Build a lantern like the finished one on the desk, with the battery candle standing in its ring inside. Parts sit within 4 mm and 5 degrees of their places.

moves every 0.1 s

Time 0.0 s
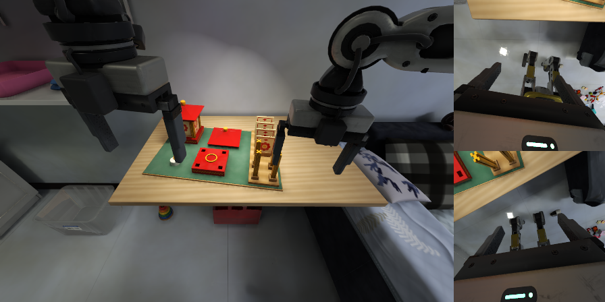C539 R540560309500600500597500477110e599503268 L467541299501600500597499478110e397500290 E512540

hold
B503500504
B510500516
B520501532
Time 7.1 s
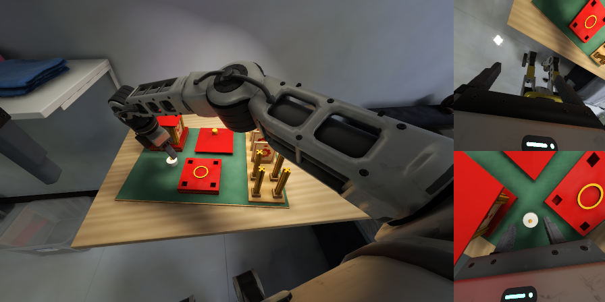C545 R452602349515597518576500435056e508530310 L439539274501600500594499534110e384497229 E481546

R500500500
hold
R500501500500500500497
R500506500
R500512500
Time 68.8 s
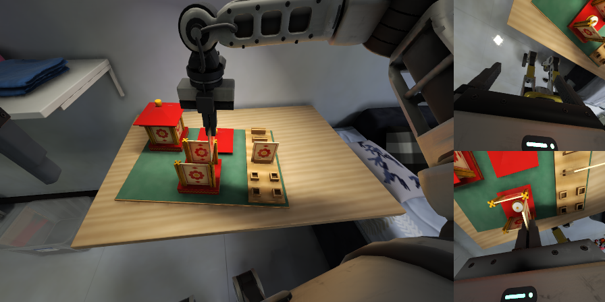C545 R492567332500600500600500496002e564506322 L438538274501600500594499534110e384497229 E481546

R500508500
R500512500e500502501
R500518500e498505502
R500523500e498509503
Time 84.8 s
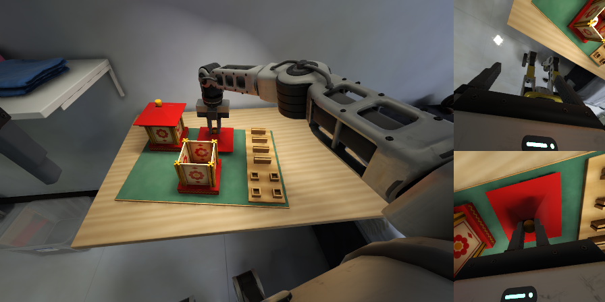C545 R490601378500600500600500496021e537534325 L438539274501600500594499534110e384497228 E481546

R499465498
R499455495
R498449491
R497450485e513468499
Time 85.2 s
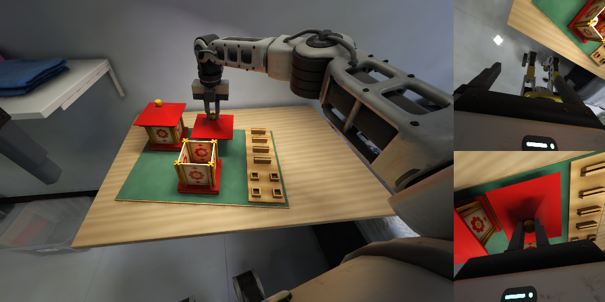C545 R490582375500600500600500496021e541524325 L438539274501600500594499534110e384497229 E481546

R495456475
R493463466
R491473457
R490482452
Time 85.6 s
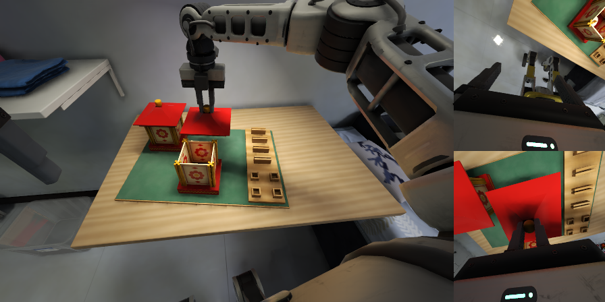C545 R487569362500600500600500496021e549512325 L438539274501600500594499534110e384497229 E481546

R490491449
R489497450
R490502454e502492498
R491505460e500493498
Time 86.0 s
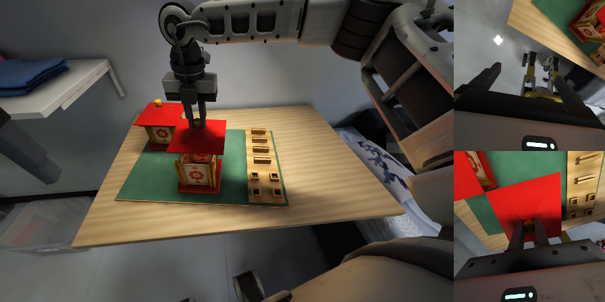C545 R483567341500600501600500496021e553508324 L438539274501600500594499534110e384497229 E481546

R494508472
R496508484
R498506494
hold
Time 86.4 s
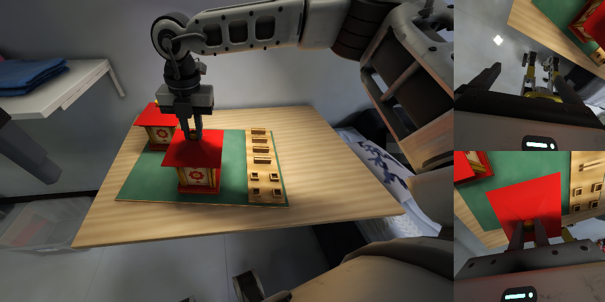C545 R481570333500600500600500496021e552508323 L438539274501600500594499534110e384497229 E481546

hold
hold
R500501500
R500502500
R500504500
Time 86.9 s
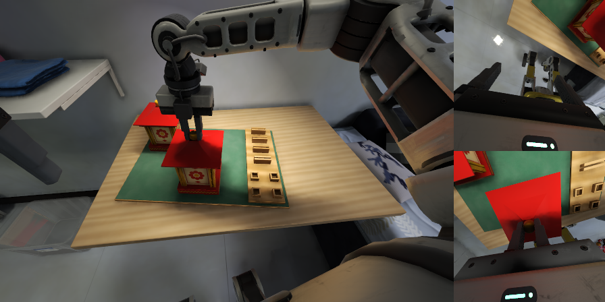C545 R481571333500600500600500496021e552508324 L438539274501600500594499534110e384497229 E481546

R500506500
R500506500
R500505500
R500504500
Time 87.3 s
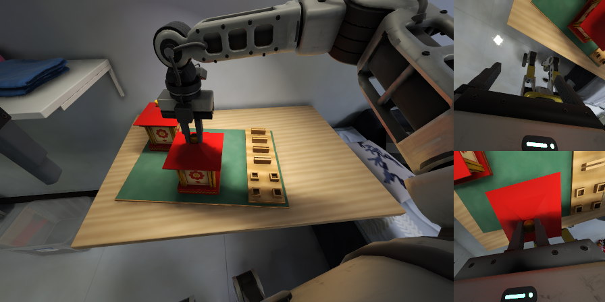C545 R481573333500600500600500496021e552509324 L438539274501600500594499534110e384497229 E481546

R500503500
hold
R500500500
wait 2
R500500500500500500515
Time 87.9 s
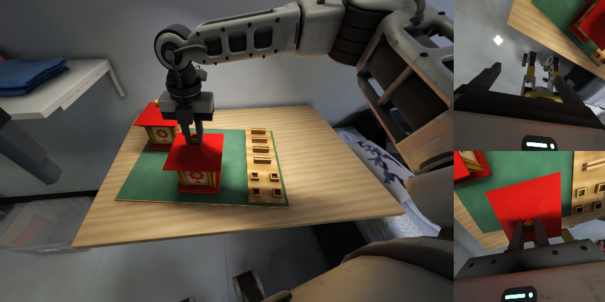C545 R481574333500600500600500496021e552509324 L438539274501600500594499534110e384497229 E481546

hold
hold
hold
R500496500
R500489500
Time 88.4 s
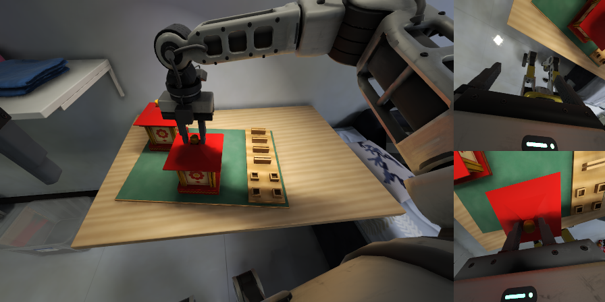C545 R481573333500600500600500496036e552509324 L438539274501600500594499534110e384497229 E481546

R501480498500500500508
R502472493
R504471483500500500516
R507476470
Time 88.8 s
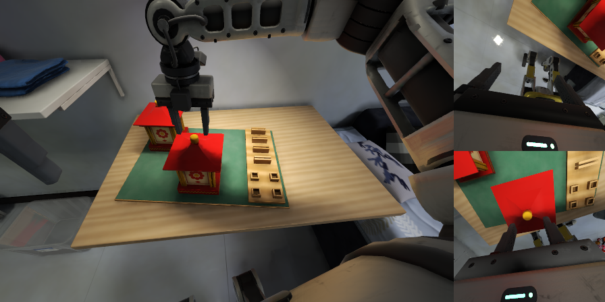C545 R481564331500600500600500495055e554504322 L438539274501600500594499534110e384497229 E481546

R508484463500500500510e508483493
R508491464e507486494
R507495469499500499504
R505498477
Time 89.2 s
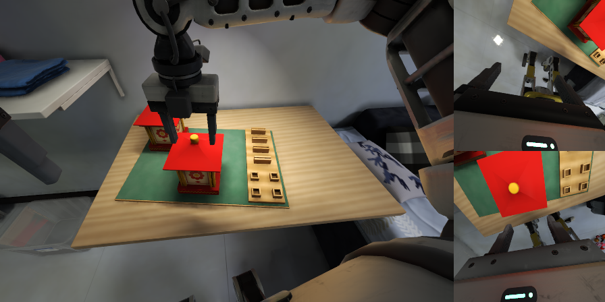C545 R485558314500600500600500495070e557499320 L439539274501600500594499534110e384497229 E481546

R503499486500500500500
hold
hold
hold
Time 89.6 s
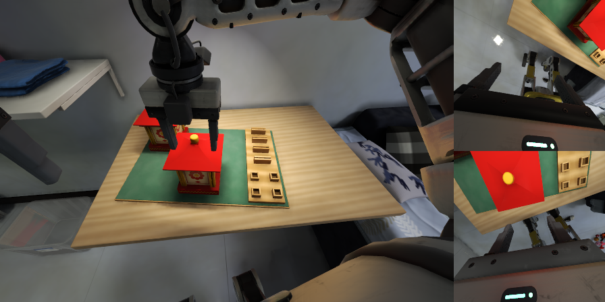C545 R486557311500600500600500495070e557498320 L438539274501600500594499534110e384497229 E481546

hold
hold
hold
hold
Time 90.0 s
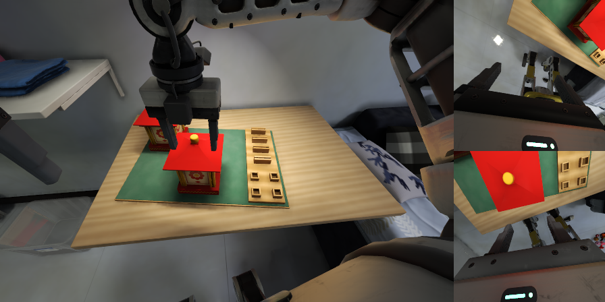C545 R486558311500600500600500495070e557498320 L438539274501600500594499534110e384497229 E481546

hold
hold
hold
hold
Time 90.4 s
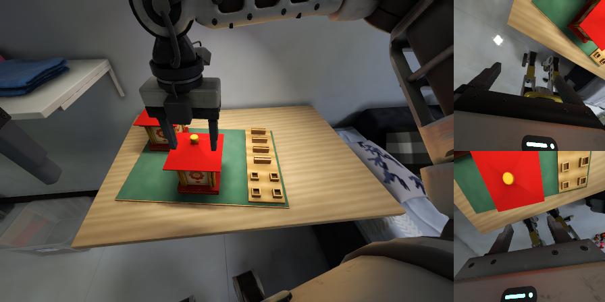C545 R486558311500600500600500495070e557498320 L438539274501600500594499534110e384497229 E481546

done
